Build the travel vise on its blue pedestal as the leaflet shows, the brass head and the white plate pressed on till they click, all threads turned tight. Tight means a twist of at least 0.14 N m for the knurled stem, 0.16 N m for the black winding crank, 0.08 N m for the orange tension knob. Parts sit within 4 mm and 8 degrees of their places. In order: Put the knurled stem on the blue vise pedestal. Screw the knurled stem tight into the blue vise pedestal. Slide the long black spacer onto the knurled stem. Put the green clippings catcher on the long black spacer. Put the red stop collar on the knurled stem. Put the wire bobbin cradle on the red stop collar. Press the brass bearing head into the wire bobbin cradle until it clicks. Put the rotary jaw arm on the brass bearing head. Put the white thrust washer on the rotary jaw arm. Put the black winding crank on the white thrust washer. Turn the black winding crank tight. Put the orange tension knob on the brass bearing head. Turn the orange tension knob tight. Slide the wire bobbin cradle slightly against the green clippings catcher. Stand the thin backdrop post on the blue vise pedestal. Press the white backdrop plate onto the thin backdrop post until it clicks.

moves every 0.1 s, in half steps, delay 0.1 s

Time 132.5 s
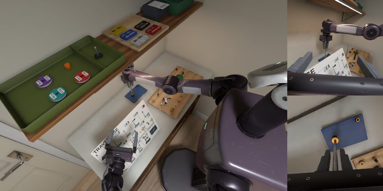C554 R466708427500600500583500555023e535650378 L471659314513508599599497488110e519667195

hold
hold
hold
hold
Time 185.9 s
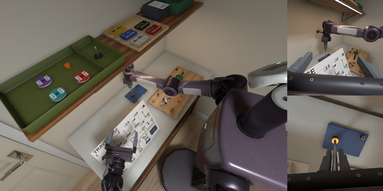C554 R465709427499600500533500594023e536653378 L471659314513508599599497488110e519667195

hold
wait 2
R524498495
R542498487
R548500483
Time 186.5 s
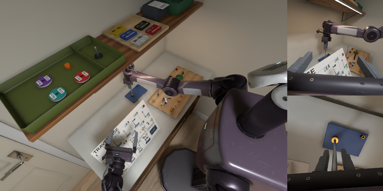C554 R467709426499600500533500594029e537655378 L470659314513508599599497488110e519667195

R546498484
R530498491
hold
hold
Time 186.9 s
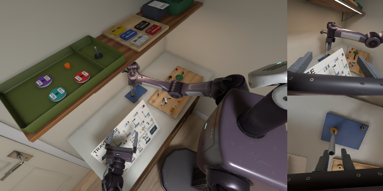C554 R475709423499600501533500594029e545664381 L471659314513508599599497488110e519667195

hold
L503498499
R504488500e497490497 L504488500e496492505
R504472500e497474497 L504472500e496476505
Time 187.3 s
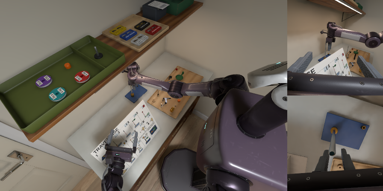C554 R475709423500600500533500594029e545664381 L470659314513508599599497488110e519667195

R504458500e494458498 L504458500e494462504
R504448500e496452500 L504450500e492458503
R504448500e496452500 L503450499e491458505
R504454500e494454498 L503454499e494460504
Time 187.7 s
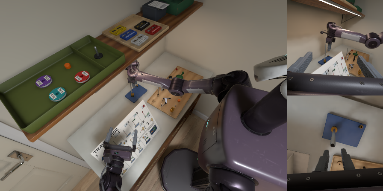C554 R475700423500600500533500594029e546657381 L471651314513508599599497488110e519660195

R504460500e493454497 L502458501e494462504
R504464500e492456494 L504464502e496464505
R503474497e491460490 L504476500e498466504
hold
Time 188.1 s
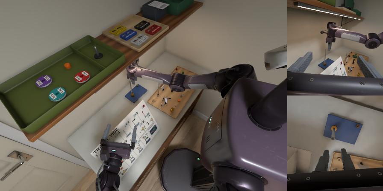C554 R475691423499600500534500594029e546648382 L470641314513508599599497488110e519651195

R504498500 L503498499
hold
hold
hold
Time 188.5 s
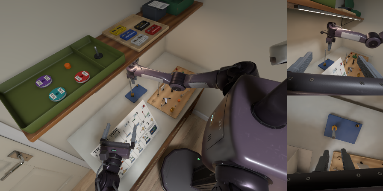C554 R475690423500600500533500594029e545646381 L470641314513508599599497488110e519648195

B499497500
B496487501
B493473502
B490462502
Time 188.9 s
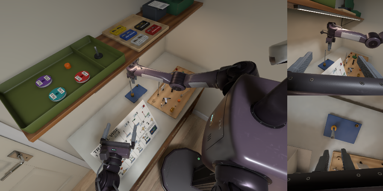C554 R476690424500600501533500594029e547646383 L471641315512507599599497488110e521648197

B489459501
B490465501
B494479501
hold
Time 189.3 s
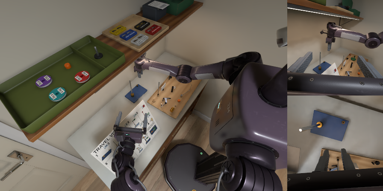C554 R488691440499600500533501594029e557646396 L484640331512508599599498488110e532649210

hold
R492494483503500499500
hold
hold
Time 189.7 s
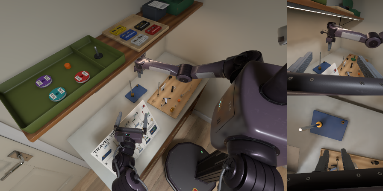C554 R486690437500600501533499595029e557646397 L482641328512507599599497489110e533648211

hold
hold
hold
hold
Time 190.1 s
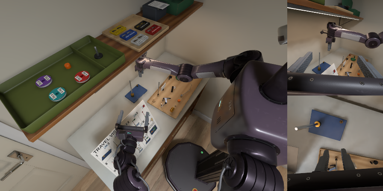C554 R488690440499600500533500594029e558646397 L484640331512508599599497488110e533649211

hold
R497512492502498510503
R491530490505496519506
R487542486507496525500
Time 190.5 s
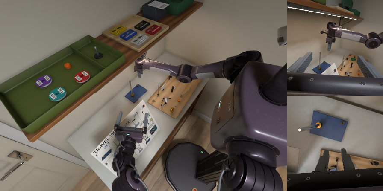C554 R486691438496600501532500595029e558647396 L483641330512508599599497488110e533648211

R481544483508494527503
R480548481507494529500
R480546481507496529500
R489530489507498518500e514526447
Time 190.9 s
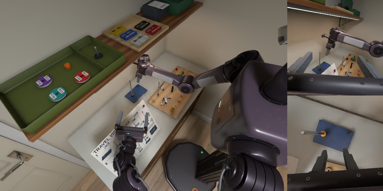C554 R482702435476597505528502596038e560656380 L484640330512508599599497488110e533648211

Re524522491
Re522516509
Re519512510
Re518512510
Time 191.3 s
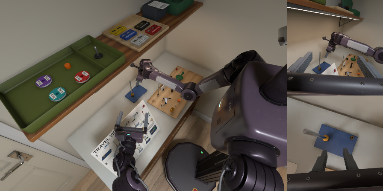C554 R480706433469595508527501596038e564662375 L483640330512508599599497488110e533648211

Re516510509
R496510494501498509504
R487532486504496521500e511514455
R485536485506496522500e514516456
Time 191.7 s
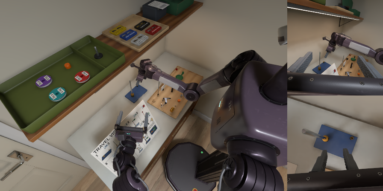C554 R480707433466594508526501596038e568665374 L483640330512508599599497488110e533648211

R494516493503498512500e513510486
Re512506507
Re513506516
R499510497501498507504
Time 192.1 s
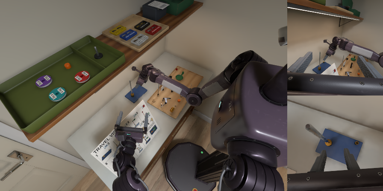C554 R477711431457590510524501597042e572668370 L483640330512508599599497488110e533649211

R489530489505496519500e517510481
R482544481508496527503e525514478
R480546481508494532500e526514485
R480542481507494529500e523510492
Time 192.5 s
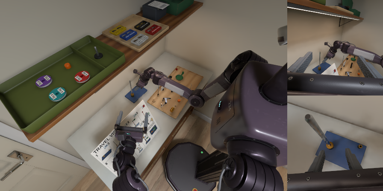C554 R475717429446584512522501597049e577670367 L483640330512508599599497488110e533649211

R485536485507496525500e515506496
R491526490505496519500
hold
R503500499501500503503
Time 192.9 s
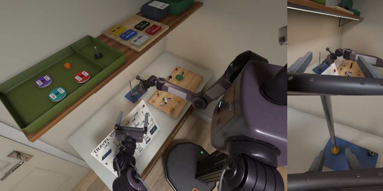C554 R471725425431572513518500598049e581672365 L483640330512508599599497488110e533648211

R502498501
hold
hold
R504500502
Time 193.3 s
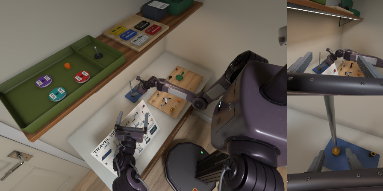C554 R470725425430571513518499598052e581672365 L483640330512508599599497488110e533648211

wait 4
R504498502
R503500503
R503500503
hold
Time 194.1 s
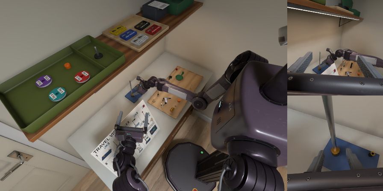C554 R470726425431571513518499598052e581672365 L483640330512508599599497488110e533648211

hold
R495508502
R488518503
R487520505
R488520503
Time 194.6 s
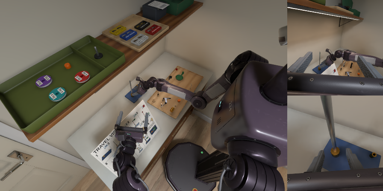C554 R469728426431571513518499598052e579672366 L484640330512508599599497488110e533648211

R488520502
R488520503497500501500
R490520504
R490516502
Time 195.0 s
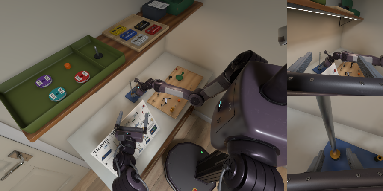C554 R465733426431571513518500598052e576670370 L483640330512508599599497488110e533648211

hold
hold
R503498499
R503498499500500500460
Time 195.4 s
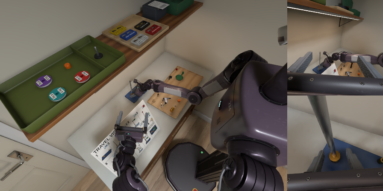C554 R464736427430571513518501598052e574669372 L483640330512508599599497488110e533648211

R502498501500500500460
R502498501500500500460
R504498502
R504498500500500500462
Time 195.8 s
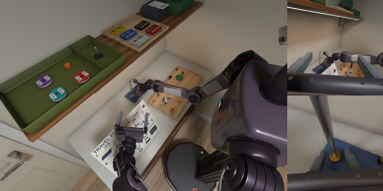C554 R464736427431571513518501598038e574668372 L483640330512508599599497488110e533648211

hold
hold
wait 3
R504500502500506500500
R504500502500514500500
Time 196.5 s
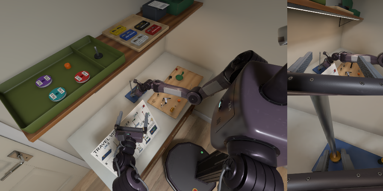C554 R464735427430571513518501598027e574668372 L483640330512508599599497488110e533648211

R504500502500520500500
R506500502500522500500
R506500502500524500500
R506500502500524500500e498498495
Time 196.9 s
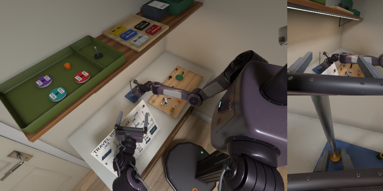C554 R464735427432571521530500595027e574669368 L483640330512508599599497488110e533648211

R506500502500524500500e500500504
R504500502498524499500e494498504
R503500503498524499500
R503500503500524500500e487492501
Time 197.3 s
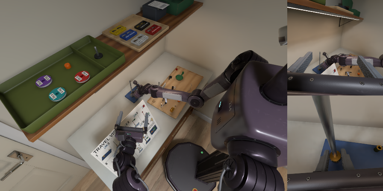C554 R464736427437571533547500588027e574669367 L484640330512508599599497488110e533648211

R503498503499524502500
R504498502499522502500e483490504
R504498502500514500500
R504498502500506500524
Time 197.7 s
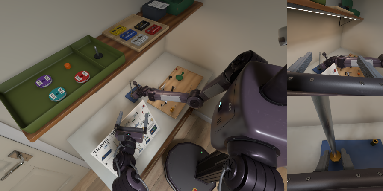C554 R464736427444571543561500580027e572668366 L483640330512508599599497488110e532648211

hold
hold
hold
hold
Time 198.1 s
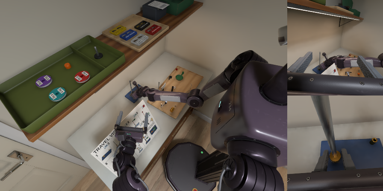C554 R464736428445571544562500578038e572668366 L483640330512508599599497488110e533648211

hold
hold
hold
hold
R503498499500492500500
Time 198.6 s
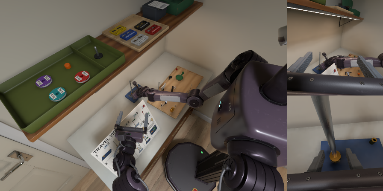C554 R464736428445571544563500578051e571667366 L483640330512508599599497488110e533648211

R503498499500484500500e503502503
R504500502500478500500
R503500499500474500500e502502505
R502498501500472500500
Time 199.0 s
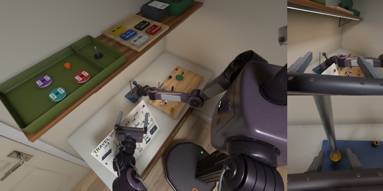C554 R464736427441571538554500584051e573668367 L483640330512508599599497488110e533648211

R501496498499474502500e500500511
R504498502499486502500
hold
hold
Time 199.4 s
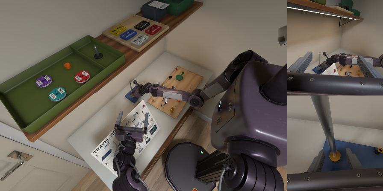C554 R464736427435571528539500592051e574669367 L483640330512508599599497488110e533648211

R502498501500500500460
R502498501500500500460
R504498502500500500460
hold
hold
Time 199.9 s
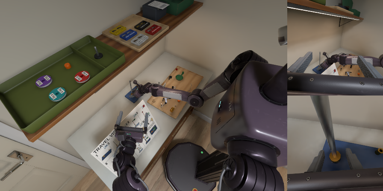C554 R464736427435571527539500592049e574669367 L483640330512508599599497488110e533648211

R503498499500500500460
hold
hold
hold
R504498502500506500500
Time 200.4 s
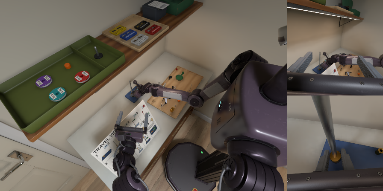C554 R464736427435571527539500592027e574669367 L483640330512508599599497488110e533648211

R504498502500512500500
R504498502500520500500e490496498
R504498502499524502500e492496503
R504498502499524502500e491496505
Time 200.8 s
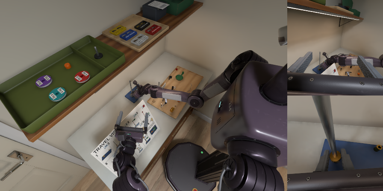C554 R464736427438571534548500588027e573669366 L483640330512508599599497488110e533648211

R504498502500520500500
R504498502498514499500e491494507
hold
R504498500
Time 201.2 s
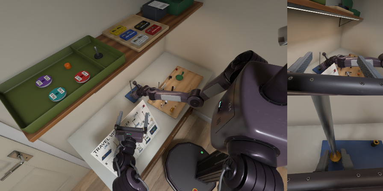C554 R464736427442571541558500582027e573668367 L483640330512508599599497488110e533649211

hold
R504498500500502500525
hold
hold
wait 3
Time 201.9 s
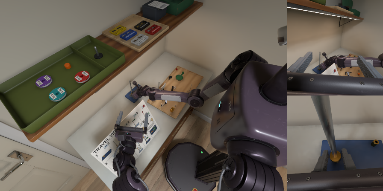C554 R464736427443571541558500581040e573668367 L483640330512508599599497488110e533649211

hold
hold
R520492493506494496500e520510500
R538484483512486492500e545524491
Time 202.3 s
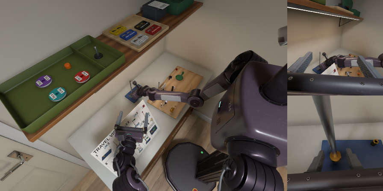C554 R464735427443571541558499582052e573668367 L483640330512508599599497488110e533649211

R553480477517482490500e559528484
R560476471519478486500e562524477
R563476470519478486500
R560476471521478487500
